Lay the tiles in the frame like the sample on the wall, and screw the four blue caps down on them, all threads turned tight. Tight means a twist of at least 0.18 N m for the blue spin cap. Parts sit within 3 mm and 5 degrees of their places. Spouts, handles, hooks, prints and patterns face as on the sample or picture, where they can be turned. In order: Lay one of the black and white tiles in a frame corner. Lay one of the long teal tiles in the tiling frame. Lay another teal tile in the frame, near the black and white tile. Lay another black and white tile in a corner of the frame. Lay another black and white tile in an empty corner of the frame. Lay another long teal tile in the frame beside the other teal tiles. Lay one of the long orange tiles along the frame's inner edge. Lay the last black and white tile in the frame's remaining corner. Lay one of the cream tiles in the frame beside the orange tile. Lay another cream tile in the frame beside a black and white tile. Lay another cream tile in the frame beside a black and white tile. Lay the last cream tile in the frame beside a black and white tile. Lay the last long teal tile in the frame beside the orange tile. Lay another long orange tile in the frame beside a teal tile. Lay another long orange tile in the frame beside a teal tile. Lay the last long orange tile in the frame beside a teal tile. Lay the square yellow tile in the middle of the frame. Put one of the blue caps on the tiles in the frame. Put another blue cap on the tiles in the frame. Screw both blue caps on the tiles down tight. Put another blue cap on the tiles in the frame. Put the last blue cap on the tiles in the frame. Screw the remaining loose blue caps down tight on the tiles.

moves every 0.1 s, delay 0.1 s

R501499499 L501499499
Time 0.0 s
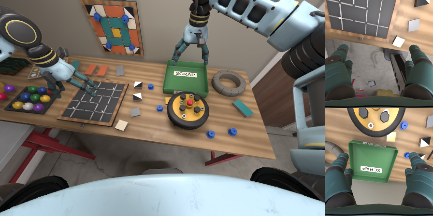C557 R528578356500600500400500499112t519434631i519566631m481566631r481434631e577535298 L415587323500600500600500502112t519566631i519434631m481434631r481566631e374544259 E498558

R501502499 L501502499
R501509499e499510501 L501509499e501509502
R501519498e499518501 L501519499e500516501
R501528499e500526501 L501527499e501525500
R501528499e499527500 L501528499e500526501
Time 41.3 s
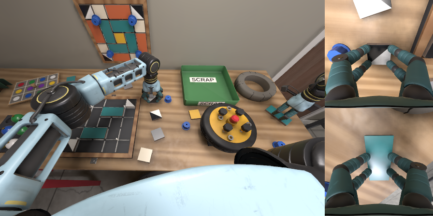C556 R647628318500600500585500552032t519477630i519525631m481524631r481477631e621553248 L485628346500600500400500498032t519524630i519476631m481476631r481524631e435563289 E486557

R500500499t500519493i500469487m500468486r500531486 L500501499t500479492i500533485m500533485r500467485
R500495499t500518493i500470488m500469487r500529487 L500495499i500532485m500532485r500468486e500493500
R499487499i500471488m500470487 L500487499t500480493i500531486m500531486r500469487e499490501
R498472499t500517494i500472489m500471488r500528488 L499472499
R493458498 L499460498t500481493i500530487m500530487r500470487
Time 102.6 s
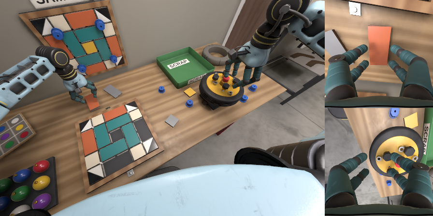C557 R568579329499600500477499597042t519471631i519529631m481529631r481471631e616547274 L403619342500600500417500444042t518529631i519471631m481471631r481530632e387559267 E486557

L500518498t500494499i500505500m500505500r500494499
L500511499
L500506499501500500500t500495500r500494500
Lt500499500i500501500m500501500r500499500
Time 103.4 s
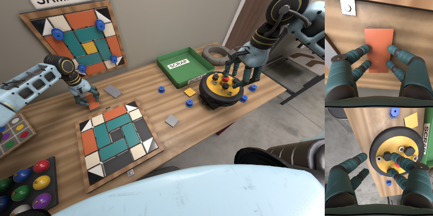C556 R567579329499600500477499597042t519471631i519529631m481529631r481471631e616547274 L402626343500600500417500445032t518524630i519476631m481476631r481524631e388561268 E486557

Li500531486
L500500499t500480493i500530487m500530487r500470487
L500495499
L501488498
L505473496m500529488
L514462491t500481493i500529488r500471488
L532461481500501500500
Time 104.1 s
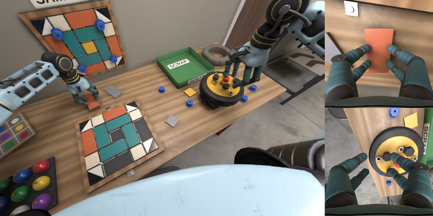C557 R568579329499600500477500597042t519471631i519529631m481529631r481471631e616547273 L403621342500600500417500445032t518524630i519476631m481476631r481524631e387560267 E486557

L551468470500502500500
L565477463500503500500
L572484458499503500500e498496498
L575490456499503500500e502497503
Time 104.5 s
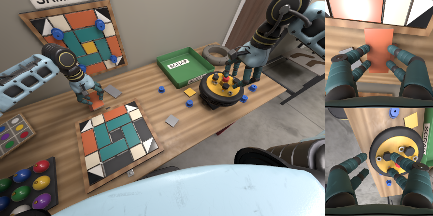C557 R568579329499600500477500597042t519471631i519529631m481529631r481471631e616547274 L419612333500600501416500446032t518524630i519476631m481476631r481524631e385557264 E486557

L576494455499503499500e507498509
L576498455499504499500
L576502455499504499500
L576508455499504499500
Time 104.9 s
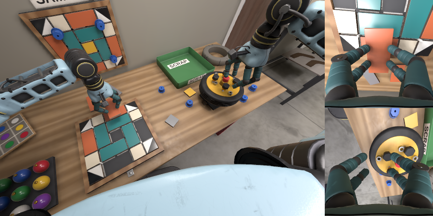C557 R568579329499600500477500597042t519471631i519529631m481529631r481471631e616547274 L442610320499600501414500449032t518524630i519476631m481476631r481524631e386556266 E486557

L574512457499503499500
L567515460500503499500
L558516465500503499500
L544514473
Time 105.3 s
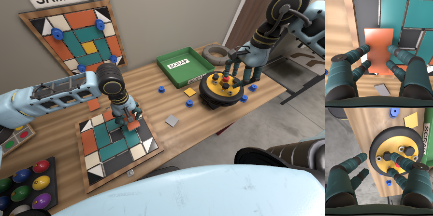C557 R567579329499600500477500597042t519471631i519529631m481529631r481471631e616547274 L464613307499600501412500452032t518524630i519476631m481476631r481524631e394559273 E486557

L530510481
L517506489
hold
hold
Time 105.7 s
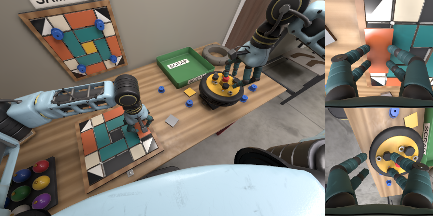C557 R567579329499600500477500597042t519471631i519529631m481529631r481471631e615547274 L473617301500600501411500454032t518524630i519476631m481476631r481524631e400562278 E486557

hold
hold
L499504498
L499508498
L499514498
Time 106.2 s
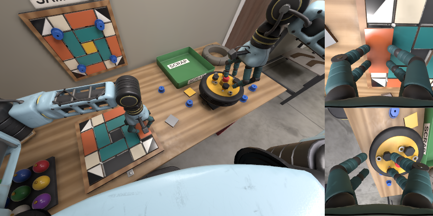C557 R567579329499600500477500597042t519471631i519529631m481529631r481471631e616547274 L474617301500600500411500454032t518524630i519476631m481476631r481524631e401563278 E486557

L499517499
L499516499
L500514499
L500510499500500500500
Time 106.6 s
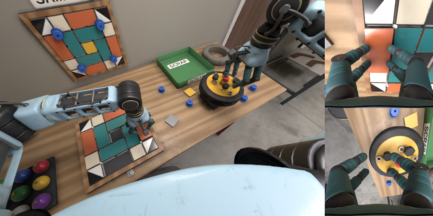C557 R567579329499600500477500597042t519471631i519529631m481529631r481471631e616547274 L474622301500600500411500454032t518524630i519476631m481476631r481524631e401565277 E486557

hold
L499503498
hold
hold
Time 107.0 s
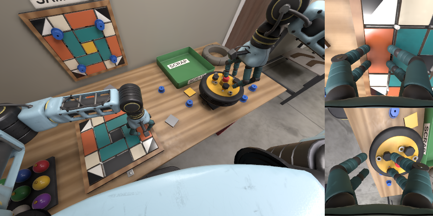C557 R567579329499600500477499597042t519471631i519529631m481529631r481471631e616547274 L474625301500600500411500454032t518524630i519476631m481476631r481524631e401566277 E486557

L499500499i500528488m500528488r500472488
L499499499t500487496i500521493m500521493r500479493
Lt500497499i500507498m500507498r500493498
L499497499t500504500i500497500m500497500r500504500
L499493499t500506501i500495501m500495501r500506501
L498487500t500506501i500494501m500494501r500506501e500491502
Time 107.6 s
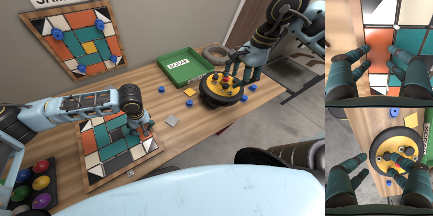C557 R567579329499600500477500597042t519471631i519529631m481529631r481471631e616547274 L474624301500600500411500454033t518525630i519476630m481476630r481524631e401566277 E486557

L493476503t500503501m500496501
L484466508i500498500r500501500
L466466518500499500500
L447472528500498500500
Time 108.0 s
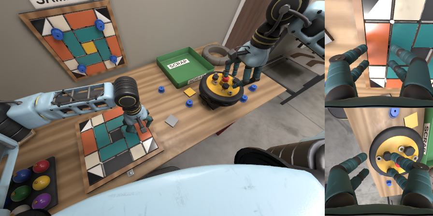C557 R567579329499600500477500597042t519471631i519529631m481529631r481471631e615547274 L471617302500600500411500454043t518529631i519471631m481471631r481529631e399563277 E486557

L433480535500497500500
L427486539500497500500
L425491540500497500500
L424495540500497501500
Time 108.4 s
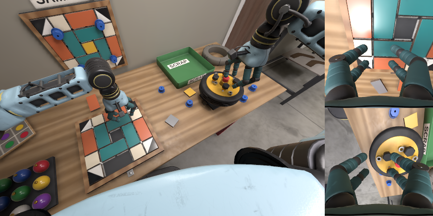C557 R567579329499600500477499597042t519471631i519529631m481529631r481471631e616547274 L452611314501600500413500451043t518529631i519471631m481471631r481529631e390559270 E486557

L424498540500497501500e486492485
L423502540501497501500
L424508540501497501500
L425513540501497501500
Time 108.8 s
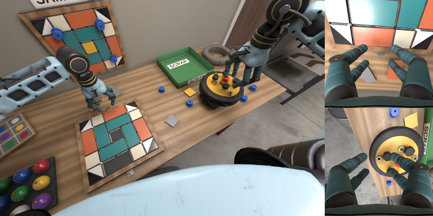C557 R568579329499600500477499597042t519471631i519529631m481529631r481471631e616547274 L429610327501600499414500448043t518529631i519471631m481471631r481529631e385557265 E486557

L432517536501497501500
L442518530501497501500
L456515522
L470512515501498501500
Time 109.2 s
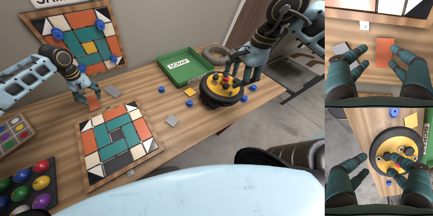C557 R568579329499600500477499597042t519471631i519529631m481529631r481471631e616547274 L408615339501600499416500446043t518529631i519471631m481471631r481529631e386557265 E486557

L483507508
hold
hold
hold
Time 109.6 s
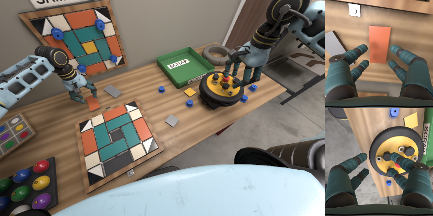C557 R568579329499600500477499597042t519471631i519529631m481529631r481471631e616547274 L402617342501600500417500445043t518529631i519471631m481471631r481529631e387558267 E486557

hold
L500508500500502500500
L500515500500504500500
L500523500500505500500
L500526500
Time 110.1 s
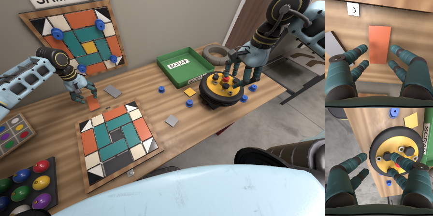C557 R568579329499600500477499597042t519471631i519529631m481529631r481471631e616547274 L402619342500600500416500446043t518529631i519471631m481471631r481529631e387559267 E486557

L500524499500503500500
L500518499t500494500i500505500m500506500r500495500
L500511498
L500506498t500494500i500505500r500494500
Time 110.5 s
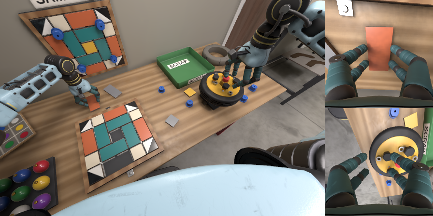C557 R568579329499600500477500597042t519471631i519529631m481529631r481471631e616547274 L402627343500600499414500449041t518528632i519471631m481471632r481528631e389562268 E486557

Lt500497499i500504499m500504499r500496499
L500503499t500491497i500513496m500514496r500487496
Lt500486495i500520493m500521493r500480493
hold
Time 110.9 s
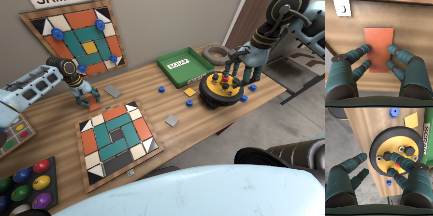C556 R567579329499600500477499597042t519471631i519529631m481529631r481471631e616547274 L402628343500600500414500450032t518524631i519476631m481476631r481524631e389563268 E486557

Lr500479493
Lt500485495i500520493m500521492
L500501499500500500500
L500496499
L500488499
L500473499e497486500
L500460498
L500459498
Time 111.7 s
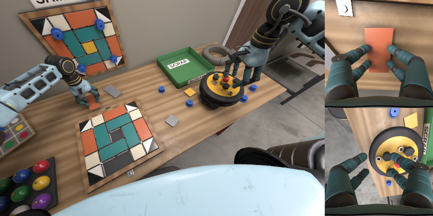C557 R568579329499600500477500597042t519471631i519529631m481529631r481471631e616547273 L403625342500600500414500450032t518524631i519476631m481476631r481524631e388562267 E486557

L500466498
L500479499
hold
hold
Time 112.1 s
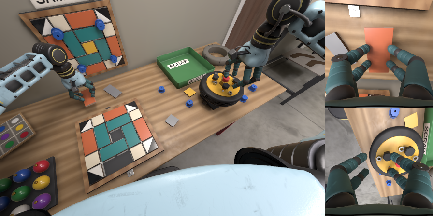C557 R568579329499600500477499597042t519471631i519529631m481529631r481471631e616547274 L402614343500600500414500449032t518524631i519476631m481476631r481524631e387557267 E486557

L500498499
hold
hold
hold
B499494500
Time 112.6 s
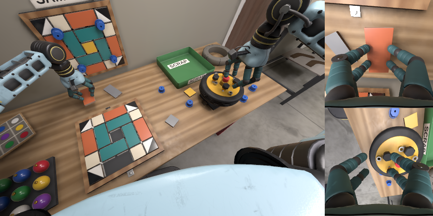C557 R568579329499600500477499597042t519471631i519529631m481529631r481471631e616547274 L402613343500600500414500450032t518524631i519476631m481476631r481524631e387557267 E486557

B496484500
B493472500
B491462500
B489453500
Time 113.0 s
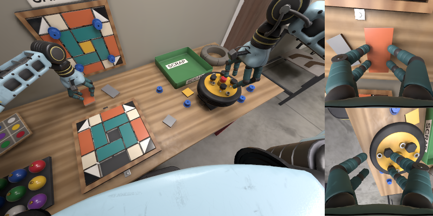C557 R568578329500600500477500597042t519471631i519529631m481529631r481471631e618547273 L403614342501600500414500450032t518524631i519476631m481476631r481524631e389556267 E486557

B487446500
B485441500
B485439500
B485439500
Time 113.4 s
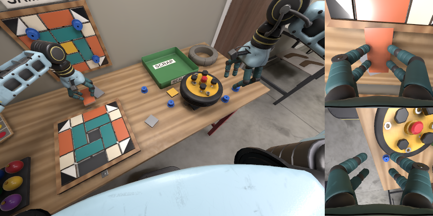C557 R568579329500600500477500597042t519471631i519529631m481529631r481471631e616547273 L403613342500600500414500450032t518524631i519476631m481476631r481524631e387556267 E486557

B486441500
B487445500
B488451500
B490460500
